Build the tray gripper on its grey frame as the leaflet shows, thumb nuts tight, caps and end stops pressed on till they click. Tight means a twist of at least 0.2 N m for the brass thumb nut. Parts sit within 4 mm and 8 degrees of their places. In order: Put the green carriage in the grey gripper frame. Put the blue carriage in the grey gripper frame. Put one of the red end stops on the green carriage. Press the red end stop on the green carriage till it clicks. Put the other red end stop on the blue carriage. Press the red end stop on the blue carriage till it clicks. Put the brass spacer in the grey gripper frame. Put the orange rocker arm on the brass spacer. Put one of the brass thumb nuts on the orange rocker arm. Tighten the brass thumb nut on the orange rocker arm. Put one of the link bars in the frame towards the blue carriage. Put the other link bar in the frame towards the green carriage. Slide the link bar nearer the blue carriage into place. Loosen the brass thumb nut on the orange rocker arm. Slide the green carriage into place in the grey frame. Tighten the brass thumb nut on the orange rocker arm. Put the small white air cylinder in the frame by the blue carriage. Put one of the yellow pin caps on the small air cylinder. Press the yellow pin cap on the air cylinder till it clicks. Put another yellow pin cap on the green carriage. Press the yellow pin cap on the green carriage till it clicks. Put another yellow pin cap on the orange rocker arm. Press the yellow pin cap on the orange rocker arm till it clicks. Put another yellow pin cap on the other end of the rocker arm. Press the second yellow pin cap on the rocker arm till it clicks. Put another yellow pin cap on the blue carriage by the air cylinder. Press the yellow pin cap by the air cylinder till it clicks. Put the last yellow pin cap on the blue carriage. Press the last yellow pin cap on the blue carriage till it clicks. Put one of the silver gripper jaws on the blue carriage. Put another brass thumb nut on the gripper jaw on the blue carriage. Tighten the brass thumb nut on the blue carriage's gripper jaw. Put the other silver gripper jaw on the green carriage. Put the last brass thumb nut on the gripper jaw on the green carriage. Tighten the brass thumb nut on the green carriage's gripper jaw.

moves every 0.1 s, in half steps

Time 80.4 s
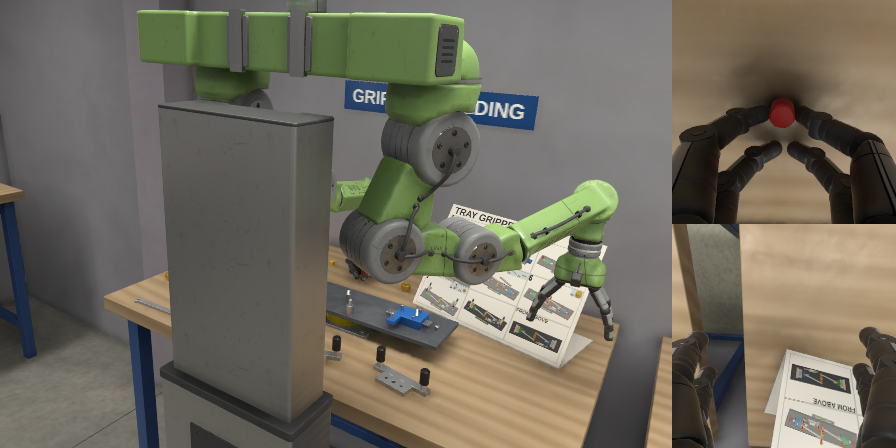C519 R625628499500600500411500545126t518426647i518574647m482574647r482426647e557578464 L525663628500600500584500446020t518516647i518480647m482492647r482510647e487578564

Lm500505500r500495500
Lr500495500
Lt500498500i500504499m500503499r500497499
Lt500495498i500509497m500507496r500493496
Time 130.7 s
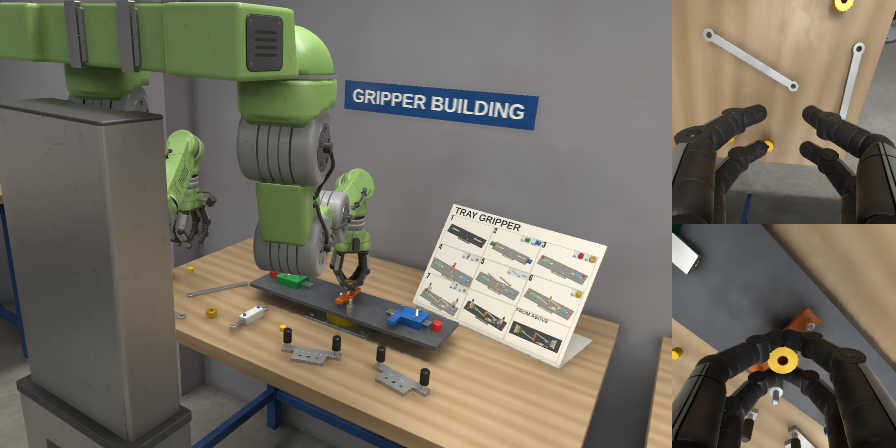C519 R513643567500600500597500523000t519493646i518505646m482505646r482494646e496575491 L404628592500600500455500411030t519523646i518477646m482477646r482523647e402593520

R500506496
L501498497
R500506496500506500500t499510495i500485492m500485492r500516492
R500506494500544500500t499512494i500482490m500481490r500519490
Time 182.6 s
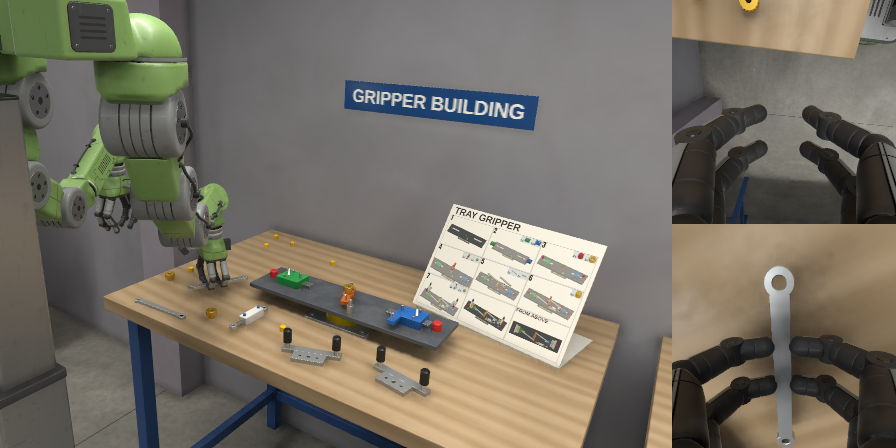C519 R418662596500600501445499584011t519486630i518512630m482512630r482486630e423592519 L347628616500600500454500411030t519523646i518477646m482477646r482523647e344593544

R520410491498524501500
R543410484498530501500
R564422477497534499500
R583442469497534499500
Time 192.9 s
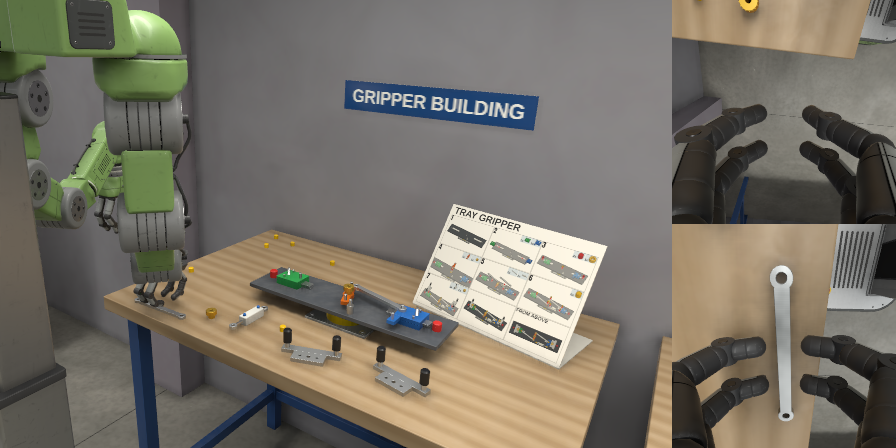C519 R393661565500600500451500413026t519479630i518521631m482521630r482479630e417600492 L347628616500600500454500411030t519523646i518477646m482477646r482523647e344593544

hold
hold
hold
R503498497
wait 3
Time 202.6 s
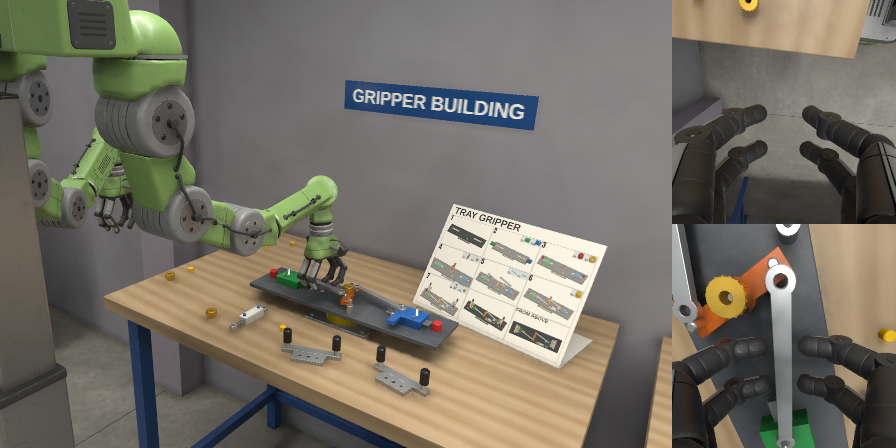C519 R497649569508600496429503430022t519481630i518519630m482519631r482481630e452588505 L347628616500600500454500411030t519523646i518477646m482477646r482523647e344593544

R499498498
Rt500503500i500498500m500497500r500503500
Rt500506500i500495500m500495500r500505500
Rm500495500
Ri500495500m500495500r500505500
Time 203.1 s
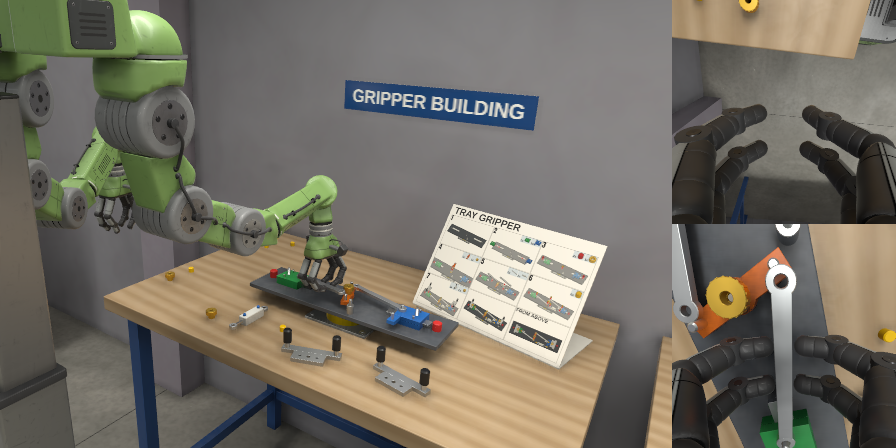C519 R497649569508600495429503430014t519486630i518515630m482515631r482485630e452588506 L347628616500600500454500411030t519523646i518477646m482477646r482523647e344593544

Rt500502500i500495500m500495500r500505500
Rt500497500i500501500m500500499r500502500
Rt500500499i500497498m500497498r500503498
Rt500502498i500495497m500495497r500505497
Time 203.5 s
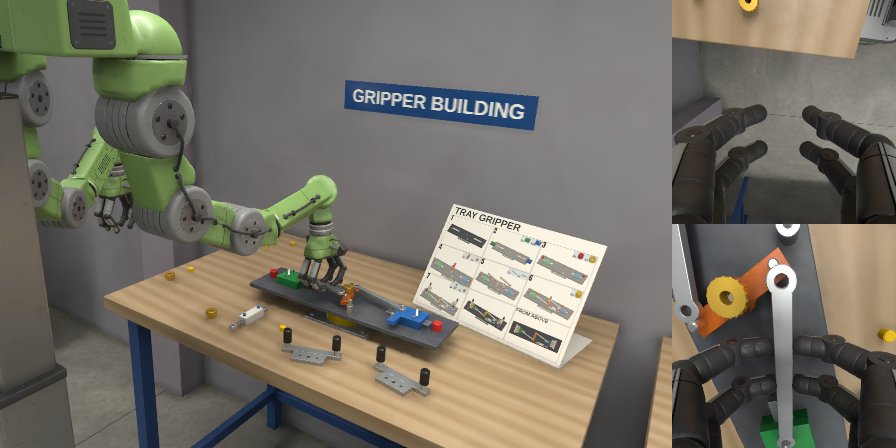C519 R497649569508600496429503430013t519485630i518514631m482514631r482486631e452588506 L347628616500600500454500411030t519523646i518477646m482477646r482523647e344593544

Rr500505497
Rt500502499
hold
R498496496498500501500
R499494498
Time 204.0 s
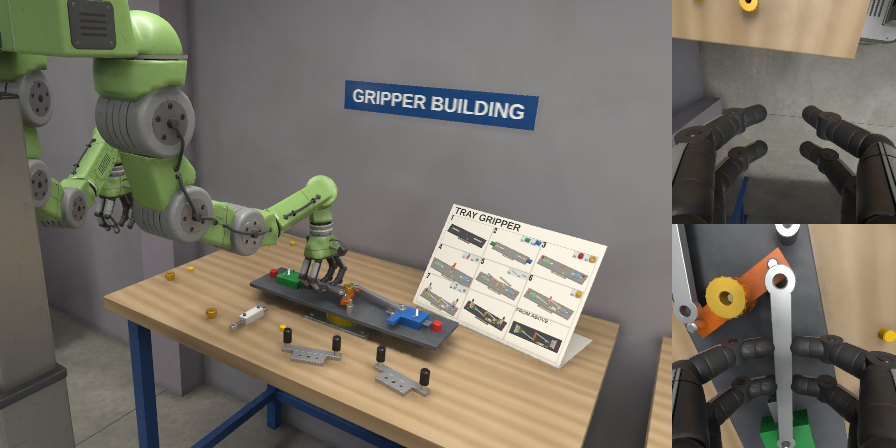C519 R497649569508600495429502430011t519486630i518513630m482513630r482487630e452588506 L347628616500600500454500411030t519523646i518477646m482477646r482523647e344593544

R499494498496500502500
R501494497
R503496497498500501500
R506496493
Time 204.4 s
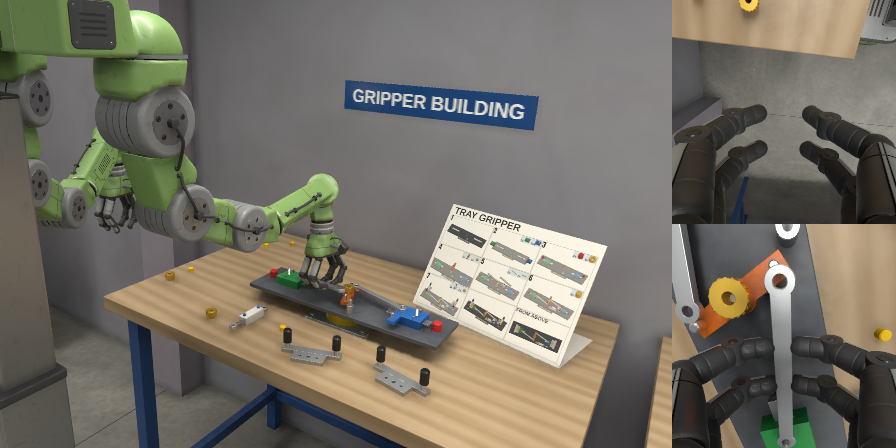C519 R497648569507599493428500430011t519486629i518513630m482513630r482487631e453587507 L347628616500600500454500411030t519523646i518477646m482477646r482523647e344593544

R508498492
R508498492501498502500
R508498494
R508496494
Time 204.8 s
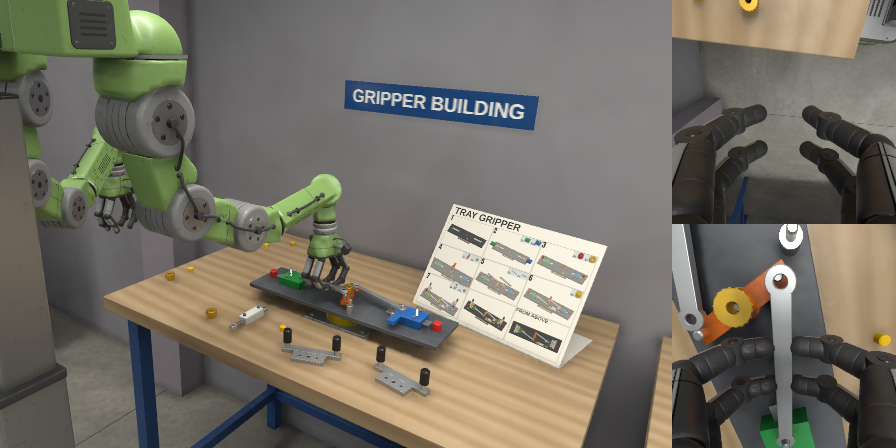C519 R499648568506600493429499430011t519486629i518513630m482513630r482487631e454586507 L347628616500600500454500411030t519523646i518477646m482477646r482523647e344593544

hold
hold
hold
R498500496503500501500m500495497
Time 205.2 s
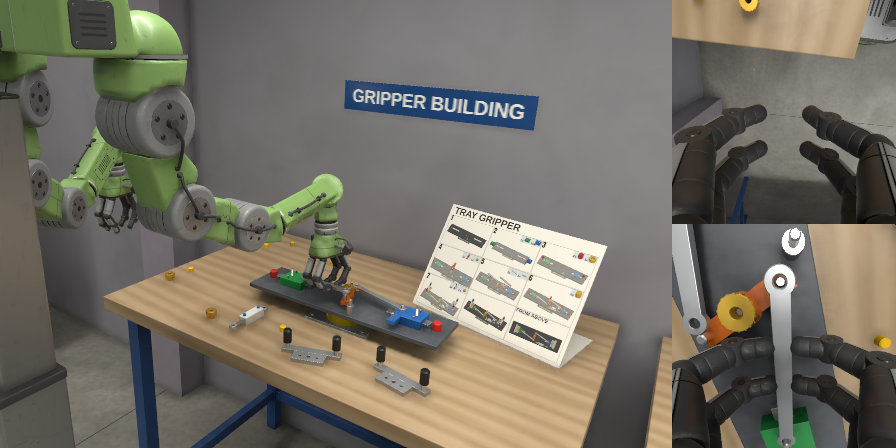C519 R499648568506600493429500430011t519486629i518513630m482513630r482487631e454586507 L347628616500600500454500411030t519523646i518477646m482477646r482523647e344593544

R498504496503500503500
R499504498503500503500
R499504498503500503500
R498506496506500504500
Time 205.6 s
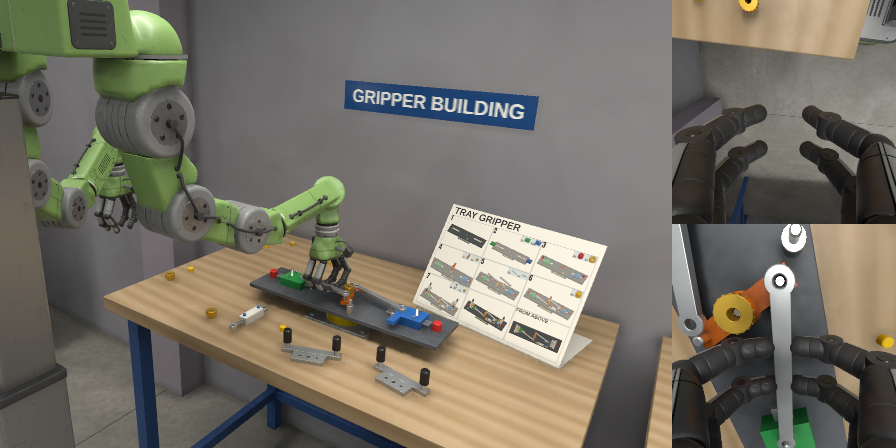C519 R499649568504600495429500430011t519486630i518512630m482513630r482487630e454587506 L347628616500600500454500411030t519523646i518477646m482477646r482523647e344593544

R500508496507500506500
R501508497507500506500
R499508498507500506500
hold
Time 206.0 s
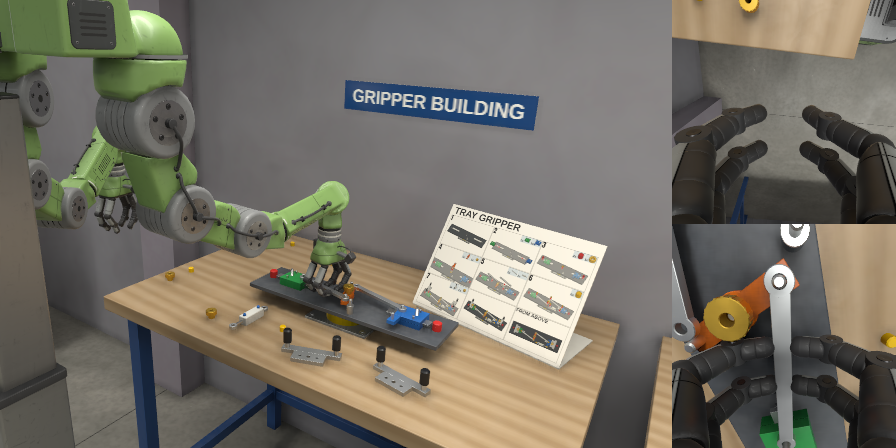C519 R499651568500600500429500430011t519486630i518512630m482512630r482487630e455588504 L347628616500600500454500411030t519523646i518477646m482477646r482523647e344593544

hold
hold
Rt500501500i500498499m500497499r500504498
Ri500499500m500499500r500501500
Rt500499500i500501500m500501500r500499500
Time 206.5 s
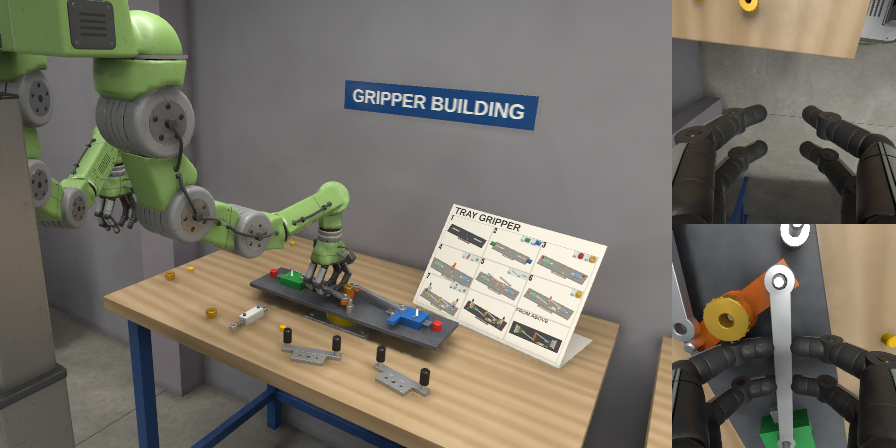C519 R499651568500600500429500430011t519486630i518513630m482513630r482486630e455588504 L347628616500600500454500411030t519523646i518477646m482477646r482523647e344593544

Rt500498500i500501500r500499500
Rt500498500i500502500m500502500r500498500
Rt500497500i500503500m500502500r500497500
Ri500503500m500503500r500497500
Ri500503500m500504500r500497500
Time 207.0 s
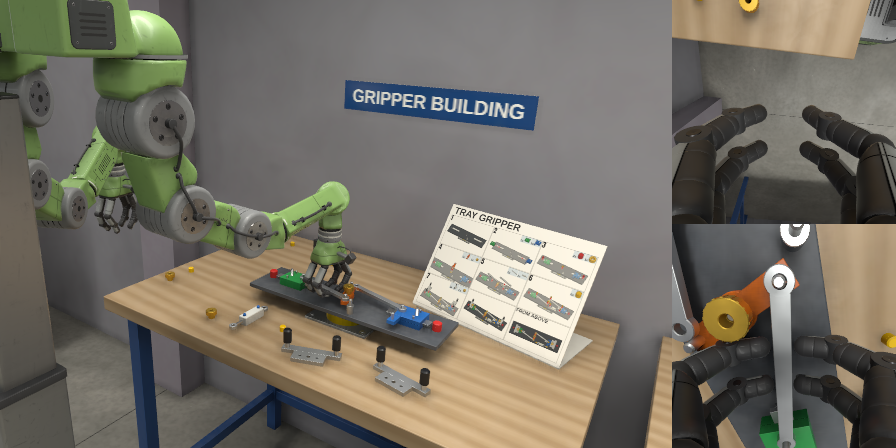C519 R499652568500600500429500430018t519482630i518516630m482516630r482483631e455589504 L347628616500600500454500411030t519523646i518477646m482477646r482523647e344593544

Ri500503500
Rt500499501
hold
hold
R501474497
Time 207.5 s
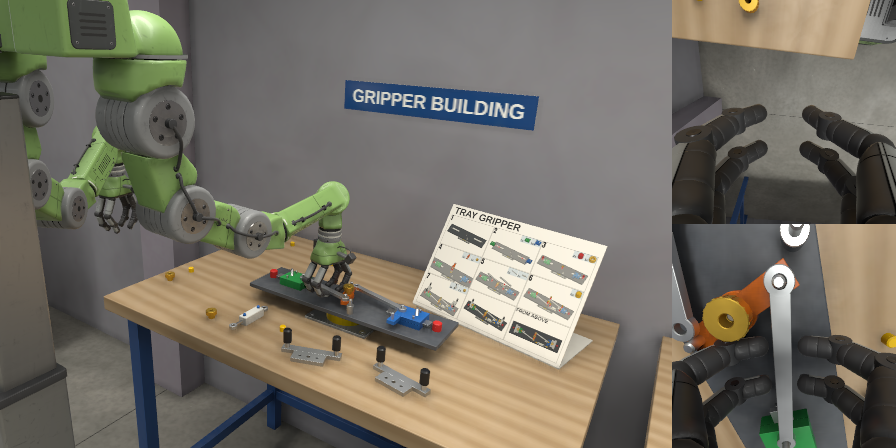C519 R499651568500600500429500430022t519481631i518519630m482519631r482481631e455589504 L347628616500600500454500411030t519523646i518477646m482477646r482523647e344593544

R503450497500504500500
R511446495500520500500
R518460492498536501500
R521474493498552501500
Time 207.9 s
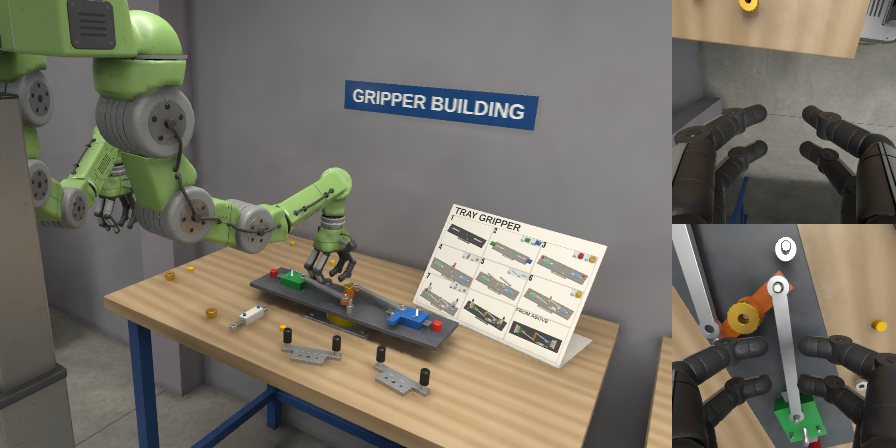C519 R501642567500600500420500440022t519481631i518519630m482519631r482481631e456586505 L347628616500600500454500411030t519523646i518477646m482477646r482523647e344593544

R521488493500562500500
R522494495500564500500
R521498493500564500500
R521498493500566500500
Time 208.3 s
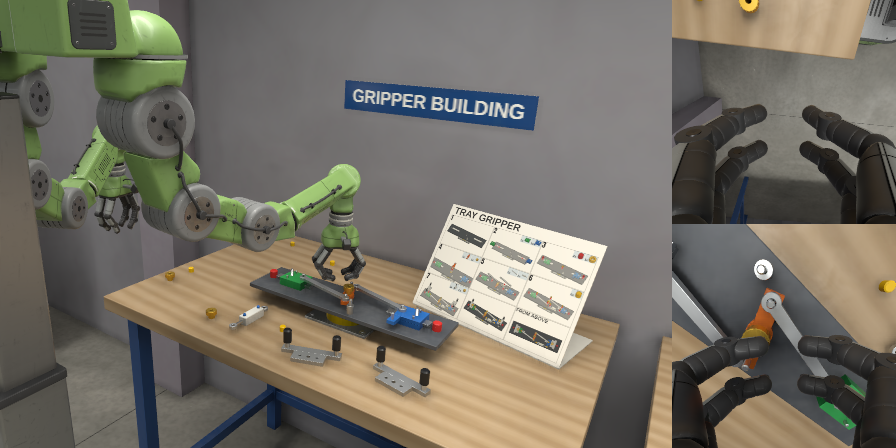C519 R506640567500600500401500483022t519481631i518519630m482519631r482481631e459585505 L347628616500600500454500411030t519523646i518477646m482477646r482523647e344593544

R518500492500566500500
R519498494500564500500
R521498493500564500500
R521498493500566500500
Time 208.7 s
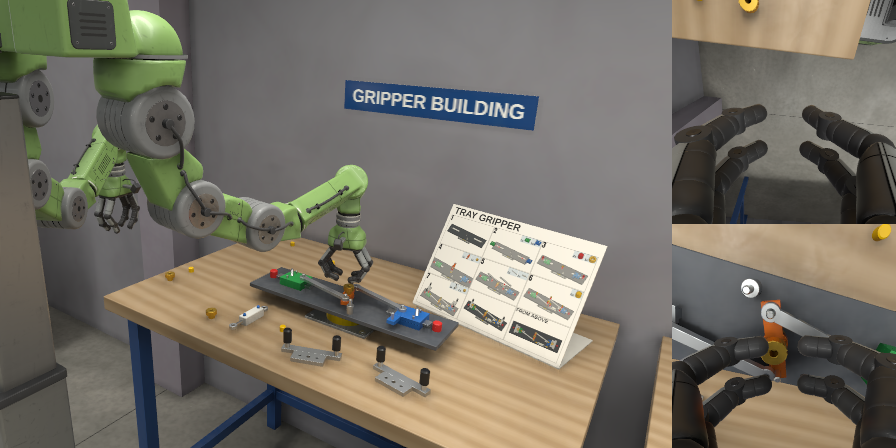C519 R511640566500600500405500532022t519481631i518519630m482519631r482481631e462585506 L347628616500600500454500411030t519523646i518477646m482477646r482523647e344593544

R521500493500566500500
R521498493500566500500
R521498493500564500500
R519498494500564500500
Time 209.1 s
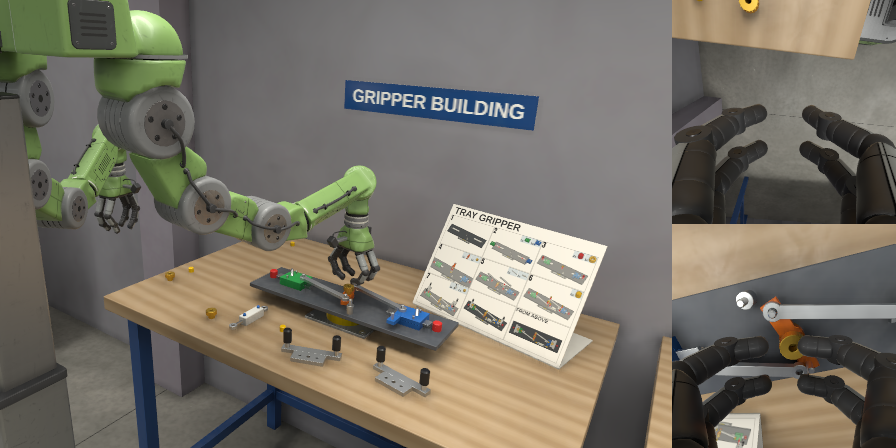C519 R515641565499600500432500573022t519481631i518519630m482519631r482481631e465585507 L347628616500600500454500411030t519523646i518477646m482477646r482523647e344593544

R519498494500566500500
R518498492499566498500
R521498493499566498500
R521498493500564500500
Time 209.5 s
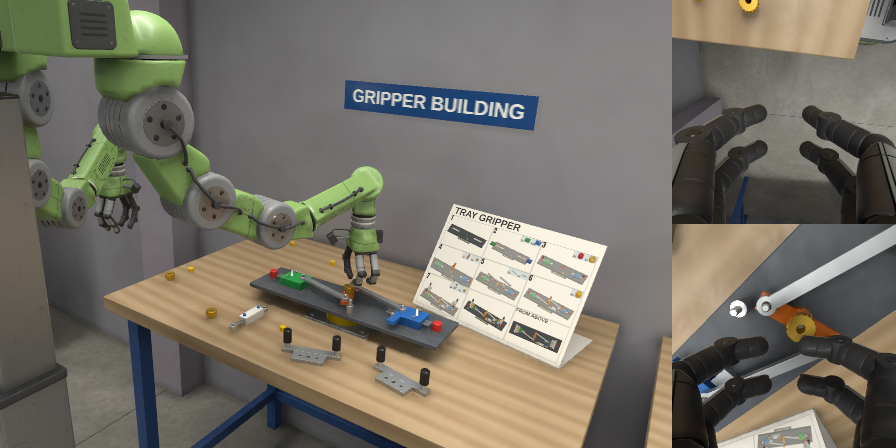C519 R520641564500600500475500597022t519481631i518519630m482519631r482481631e468584507 L347628616500600500454500411030t519523646i518477646m482477646r482523647e344593544

R521498493502564499500
R519498494502566499500
R518500492500566500500
R520500491500566500500
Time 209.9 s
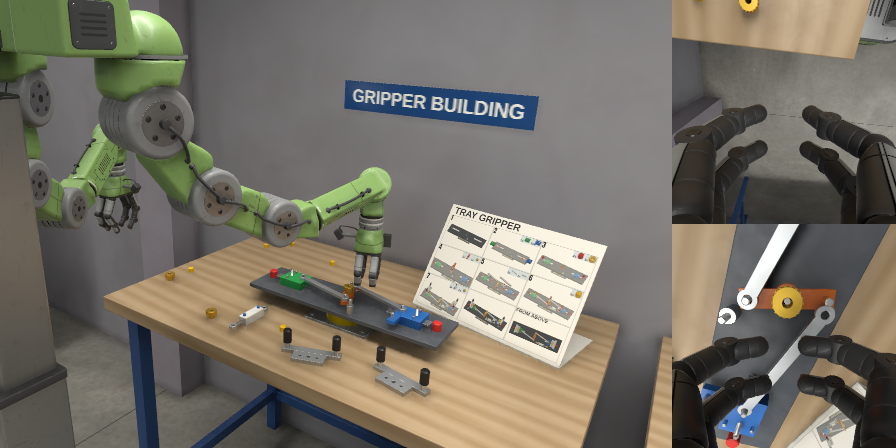C519 R524641563500600500523500597022t519481631i518519630m482519631r482481631e471583507 L347628616500600500454500411030t519523646i518477646m482477646r482523647e344593544

R519502494500564500500
R519502494500562500500
R517504493500558500500
R511508495500544500500
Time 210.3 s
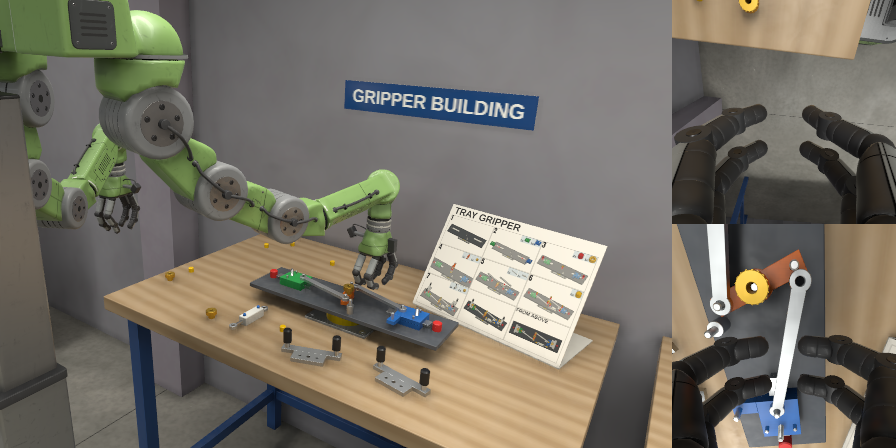C519 R529642562499600500564501577022t519481631i518519630m482519631r482481631e473581508 L347628616500600500454500411030t519523646i518477646m482477646r482523647e344593544

R507510497499526498500
R501508497
R499500498502502499500
hold
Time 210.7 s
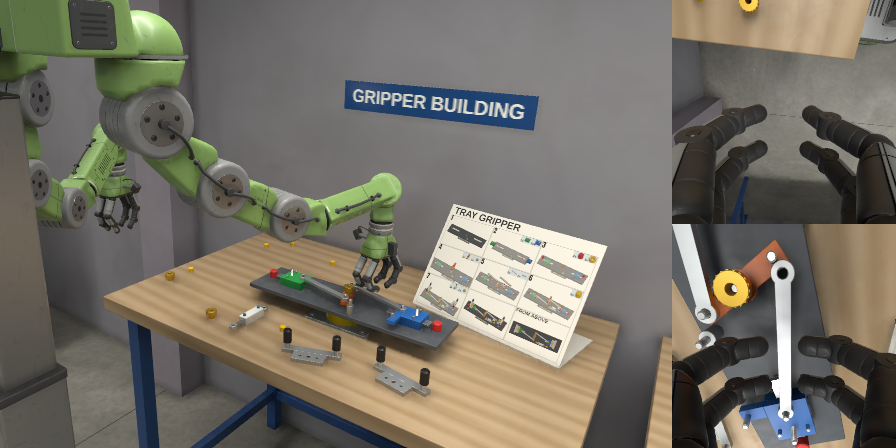C519 R530643562500600500573500568022t519481631i518519630m482519631r482481631e474580508 L347628616500600500454500411030t519523646i518477646m482477646r482523647e344593544

R498498496
R497502497
R496520502
R495536504
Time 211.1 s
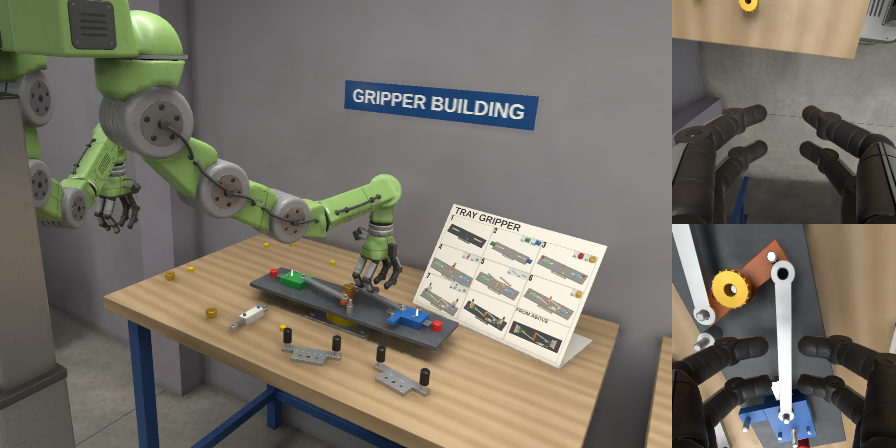C519 R530645562500600500573500568022t519481631i518519630m482519631r482481631e474581508 L347628616500600500454500411030t519523646i518477646m482477646r482523647e344593544

R495534504
R497526499
R499512498
hold
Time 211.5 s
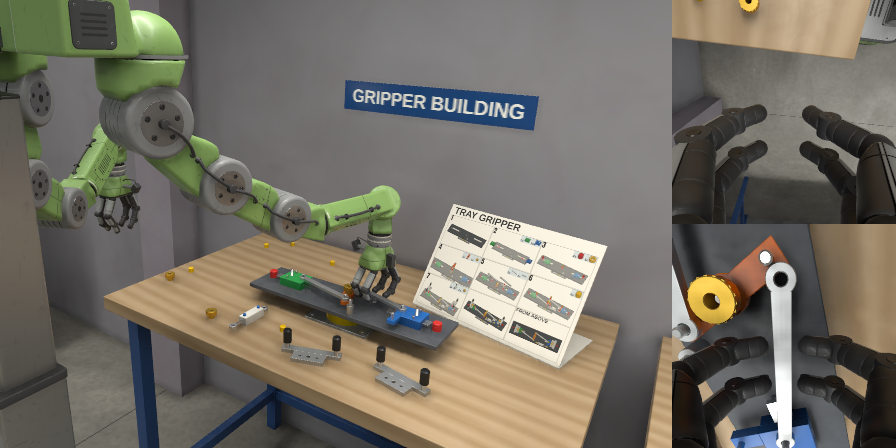C519 R529651563500600500573500568022t519481631i518519630m482519631r482481631e474581509 L347628616500600500454500411030t519523646i518477646m482477646r482523647e344593544

hold
hold
Rt500506500i500495500m500495500r500505500
hold
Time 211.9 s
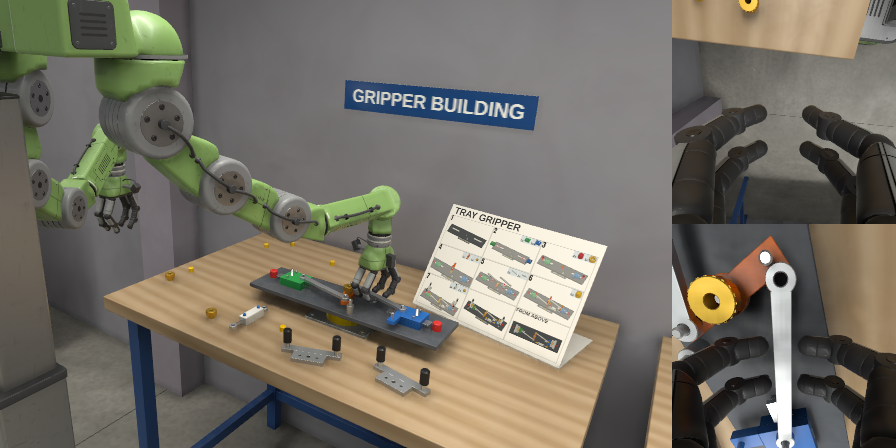C519 R529651563500600500573500568020t519482631i518518630m482518631r482482631e474581509 L347628616500600500454500411030t519523646i518477646m482477646r482523647e344593544

Rt500505500m500495500r500505500
Rt500503500i500495500m500495500r500505500
Rt500498500i500500501m500495500r500505500
Rt500499499i500498499m500498499r500502498
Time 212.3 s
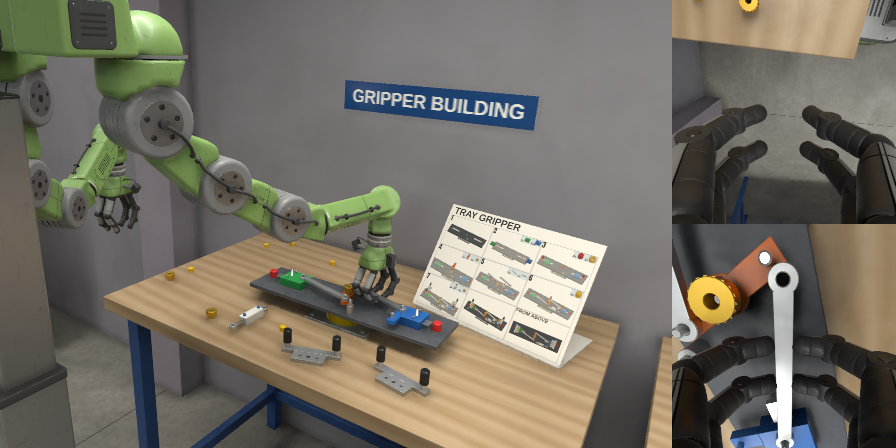C519 R529651563500600500573500568013t519486631i518514631m482513631r482487632e474581509 L347628616500600500454500411030t519523646i518477646m482477646r482523647e344593544

Rt500502498i500495497m500496497r500505496
Rt500503498m500495496
hold
Rm500496498
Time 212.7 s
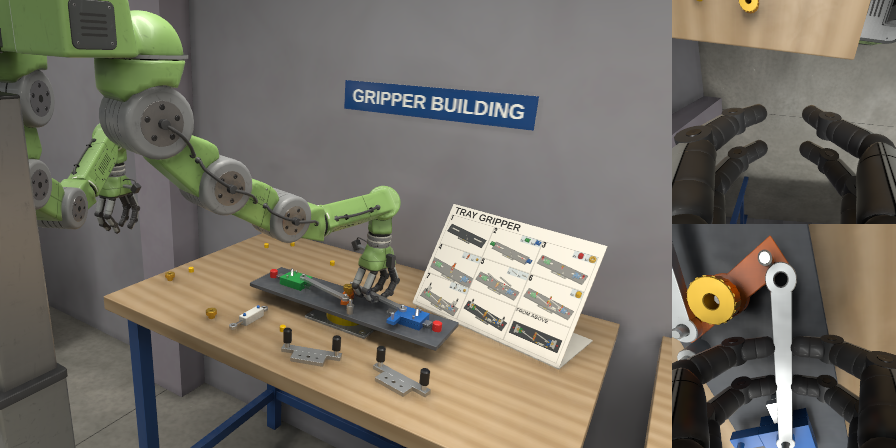C519 R529651563500600500573500568011t519486630i518513630m482513630r482487630e474581509 L347628616500600500454500411030t519523646i518477646m482477646r482523647e344593544

R498494496503500501500
R498490496505500502500
R498488496506500504500
R499488498507500506500
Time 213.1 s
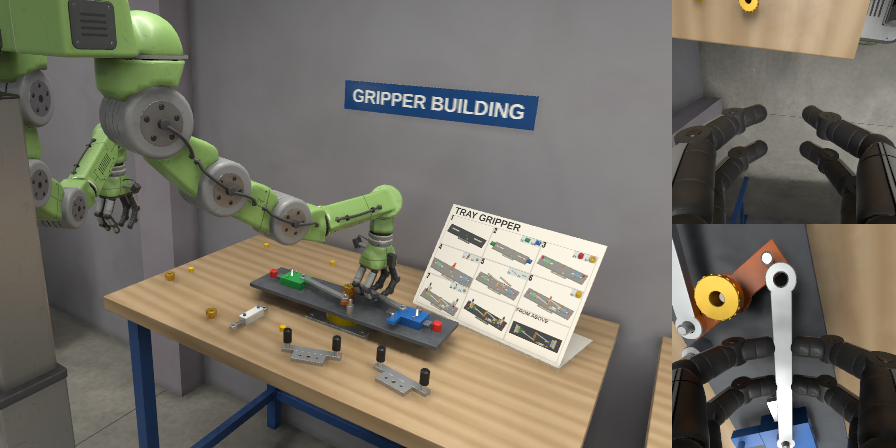C519 R529650563498600504573499568011t519486630i518513630m482513630r482487630e474581508 L347628616500600500454500411030t519523646i518477646m482477646r482523647e344593544

R499488498507500506500
R499488498507500506500
R497492497504500505500
R493496499
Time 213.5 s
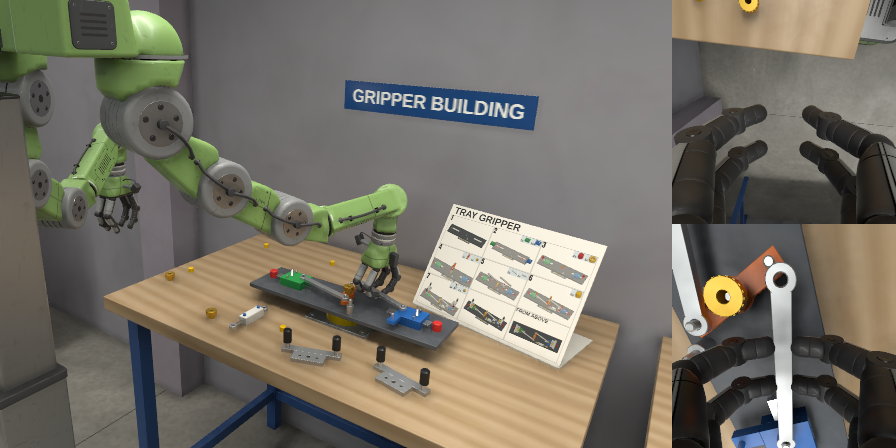C519 R529648563494600507573499568011t519486630i518513630m482513630r482487630e475581506 L347628616500600500454500411030t519523646i518477646m482477646r482523647e344593544

R489496500501498502500
R488496503500496500500
R488498503
R488498503500498500500
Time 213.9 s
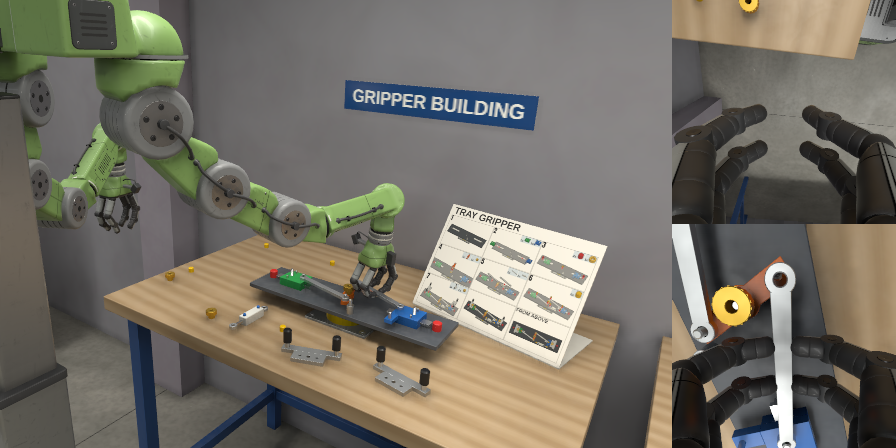C519 R527648563493600507572500570011t519486630i518513630m482513630r482487630e474582506 L347628616500600500454500411030t519523646i518477646m482477646r482523647e344593544

R491496499500498500500
hold
hold
hold
R497502499
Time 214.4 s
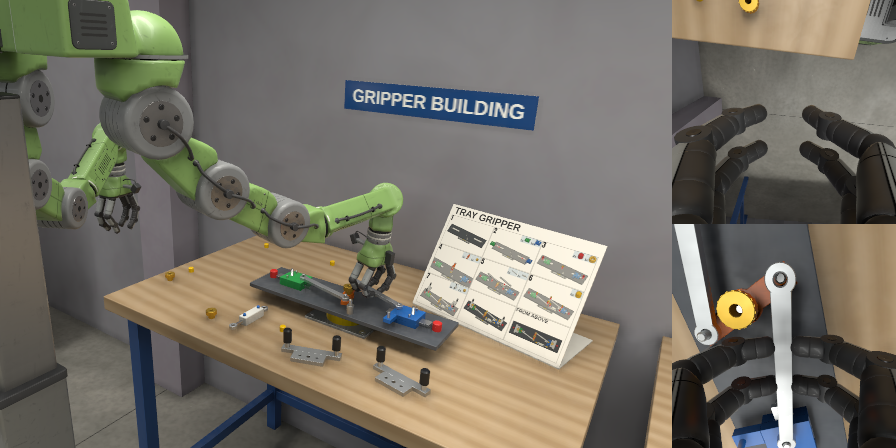C519 R526648564493600507571500570011t519486630i518513630m482513630r482487630e474583506 L347628616500600500454500411030t519523646i518477646m482477646r482523647e344593544

R497504499
R497504499497500499500
R497502499497500497500
R497502499496500495500
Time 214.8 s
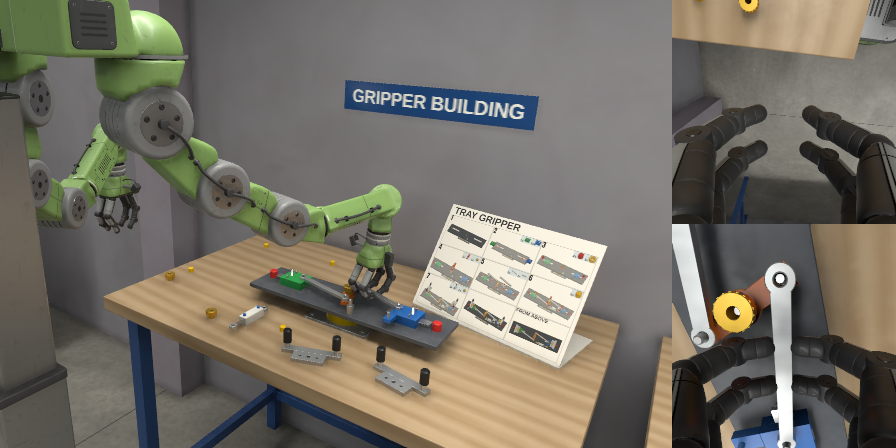C519 R526649564494600505571500570010t519486630i518513630m482513630r482487630e474582507 L347628616500600500454500411030t519523646i518477646m482477646r482523647e344593544

R497506499495500493500
R497508499495500493500
R499508498495500493500
R499504498496500495500
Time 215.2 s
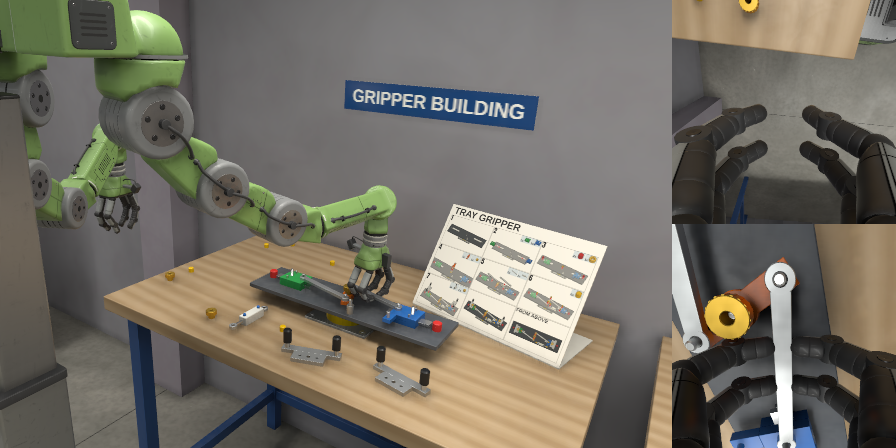C519 R526652564499600501571500570011t519486630i518513630m482513630r482487630e472583508 L347628616500600500454500411030t519523646i518477646m482477646r482523647e344593544

hold
hold
R502498495500502500500
R504498494
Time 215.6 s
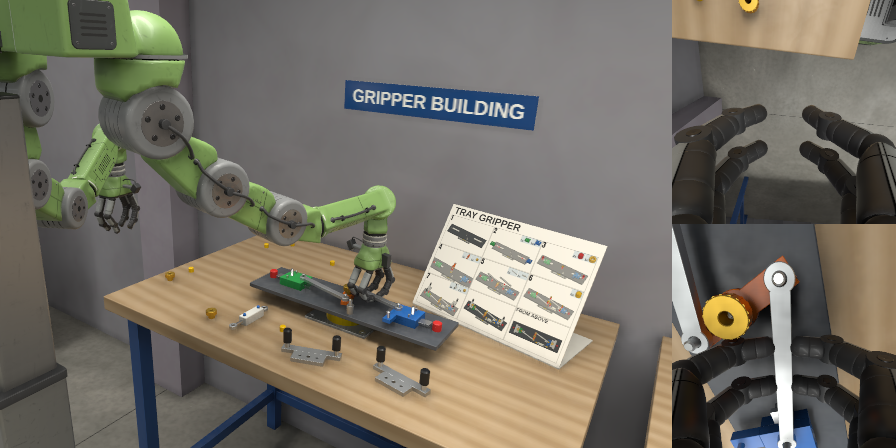C519 R527652564499600501572500570011t519486630i518513630m482513630r482487630e472582508 L347628616500600500454500411030t519523646i518477646m482477646r482523647e344593544

R508498492500502500500
R509498492
R511498491
R513498490
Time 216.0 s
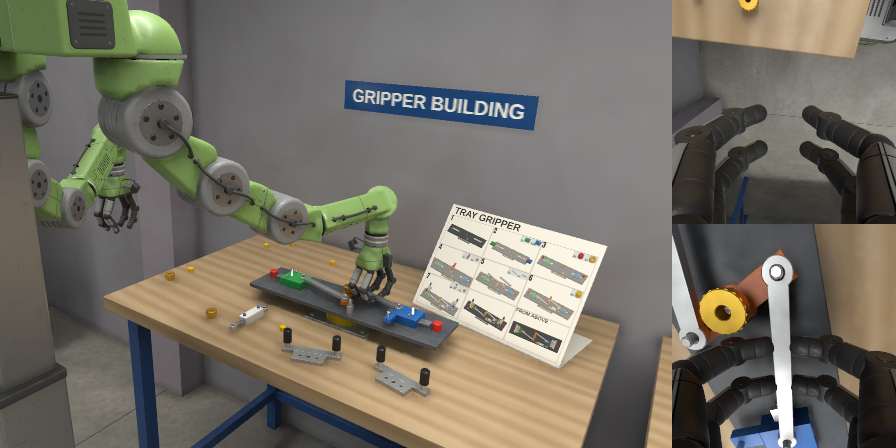C519 R527652563499600501572500569011t519486630i518512630m482513630r482487630e473582508 L347628616500600500454500411030t519523646i518477646m482477646r482523647e344593544

R512498493
R510498493
hold
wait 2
Rt500502499i500499500m500499500r500503500
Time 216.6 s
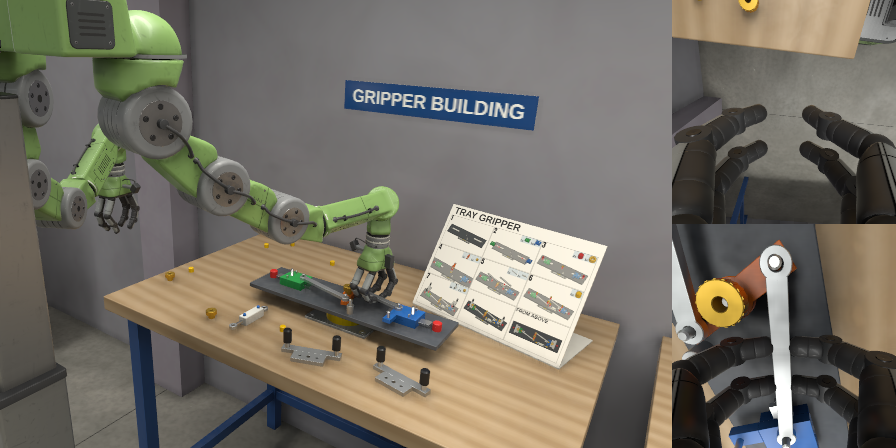C519 R528652562499600501572500569011t519485630i518512629m482512630r482486630e474581508 L347628616500600500454500411030t519523646i518477646m482477646r482523647e344593544

Rt500501500i500500501m500499500r500501500
Rt500499500i500501500m500501500r500499500
Rt500498500i500502500m500502500r500499500
Rt500498499i500503499m500503499r500498499
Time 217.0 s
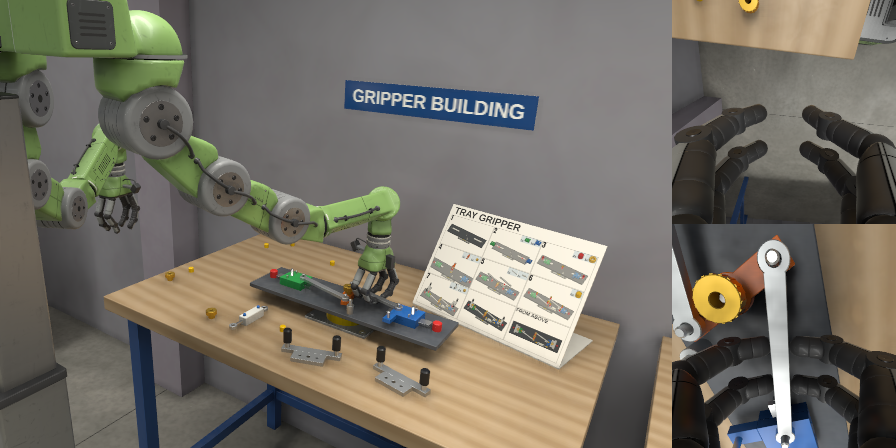C519 R529652562499600501572500569014t519483631i518513630m482513630r482484631e474581508 L347628616500600500454500411030t519523646i518477646m482477646r482523647e344593544

Rt500498499i500504500m500504500r500498499
Rt500497499r500497499
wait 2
Rt500501500i500502500m500502500
hold
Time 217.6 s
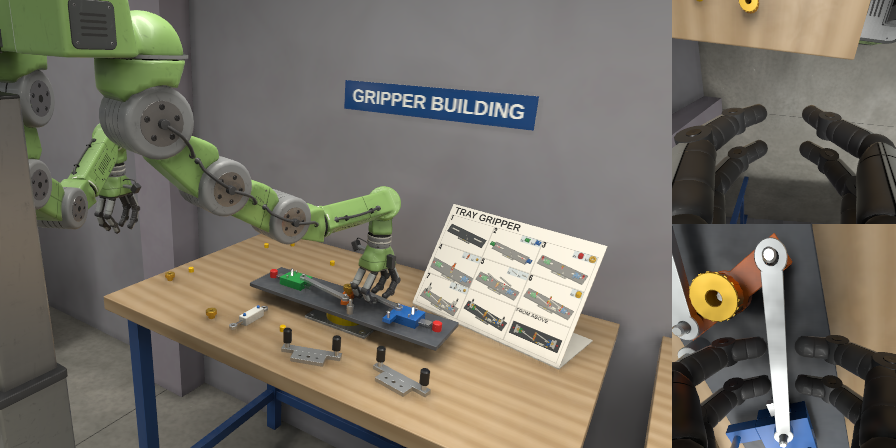C519 R529652562499600501572500569021t519480630i518517630m482518630r482481630e474581508 L347628616500600500454500411030t519523646i518477646m482477646r482523647e344593544

Rt500501501i500502501
hold
hold
R499472498i500501500
R498442494
